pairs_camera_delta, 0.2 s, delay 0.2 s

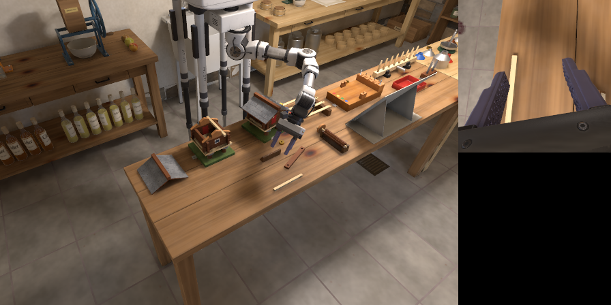R 216 -18 1304, -44 88 18, -74 -47 49, 60. Base. Camera 1873, 0 -72 -69

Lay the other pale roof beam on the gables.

position x=+60 y=+30 z=-17 rotation rx=-0.4 ry=+9.2 rz=+8.9 | base forward=+0 left=+0 turn_left=+0.0
